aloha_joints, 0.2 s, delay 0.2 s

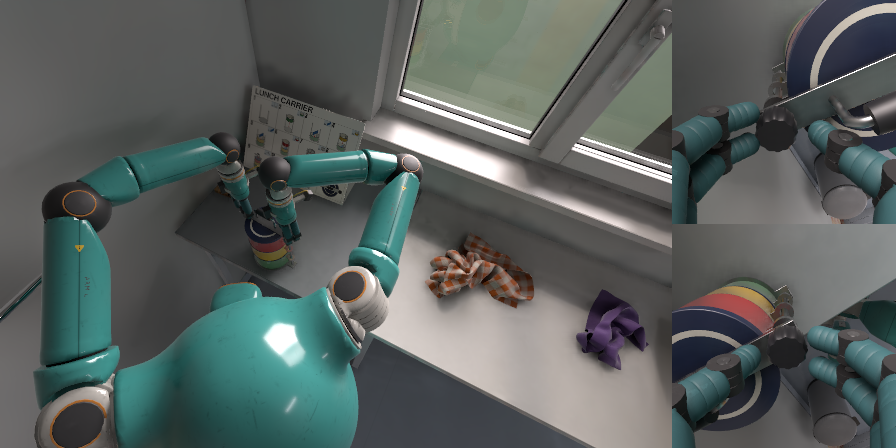R joints 81 68 -51 131 102 -99 -105, 323 -181 211, 0 0 -100, -99 -13 0, 31, tips 0 -24 145, 12 23 146, -12 24 147. L joints 125 19 -103 73 127 -72 75, 440 -99 206, -1 -1 -100, -99 -11 1, 32, tips 0 25 145, 12 -24 146, -12 -24 146. Torso joints 483. Base. Camera -151 -88 997, 47 -24 -85, -41 -91 4
[2.190, 0.329, -1.801, 1.269, 2.215, -1.249, 1.305, 0.25, 0.000, 0.025, 0.145, 0.012, -0.024, 0.146, -0.012, -0.024, 0.146, 1.408, 1.180, -0.898, 2.290, 1.772, -1.733, -1.837, 0.24, 0.000, -0.024, 0.145, 0.012, 0.023, 0.146, -0.012, 0.024, 0.147, 0.483, 0.000, 0.000, 0.000]

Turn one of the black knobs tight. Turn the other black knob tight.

[2.186, 0.324, -1.797, 1.250, 2.216, -1.259, 1.295, 0.25, 0.000, 0.025, 0.145, 0.012, -0.024, 0.146, -0.012, -0.024, 0.146, 1.402, 1.183, -0.898, 2.296, 1.769, -1.729, -1.834, 0.25, 0.000, -0.024, 0.145, 0.012, 0.024, 0.146, -0.012, 0.024, 0.147, 0.483, 0.000, 0.000, 0.000]
